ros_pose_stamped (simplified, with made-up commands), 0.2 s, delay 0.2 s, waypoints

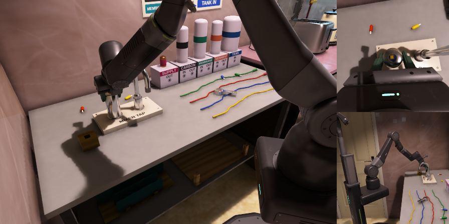R 712 -163 113, 41 -39 -83, -69 -72 -1, 52. Camera 305 457 485, 23 -81 -54, -97 -26 -3
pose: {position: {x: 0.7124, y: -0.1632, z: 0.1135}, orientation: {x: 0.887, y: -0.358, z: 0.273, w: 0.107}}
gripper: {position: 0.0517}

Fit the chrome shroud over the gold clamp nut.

pose: {position: {x: 0.7130, y: -0.1621, z: 0.1155}, orientation: {x: 0.891, y: -0.356, z: 0.264, w: 0.104}}
gripper: {position: 0.0667}
